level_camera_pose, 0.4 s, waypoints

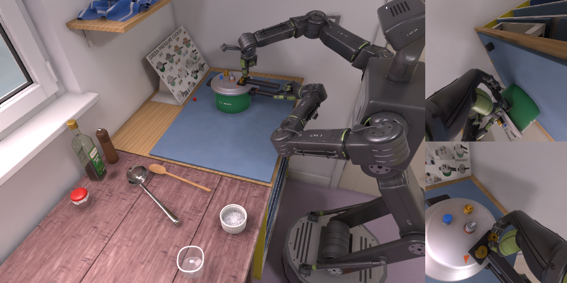R 107 690 1240, 0 100 0, 14 0 99, 17, tips 16 30 124, 24 62 125, 6 63 125, -10 43 56, -22 42 51. L 247 763 1142, -89 30 34, -42 -27 -87, 23, tips 15 -27 124, 24 -64 125, 6 -67 125, -10 -43 56, -22 -42 51. Base. Camera 877, -5 67 74, 100 7 0
R527673560500600500514500599017t500500500i500500500m500500500r500500500l500500500 L562691536411530534458473413023t500500500i500500500m500500500r500500500l500500500 B500500500

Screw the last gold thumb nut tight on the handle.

R527672560500600500489500599027t500495501i500506500m500506500l501499500 L562690535411530534459474413008t499488497i499502499m500511497
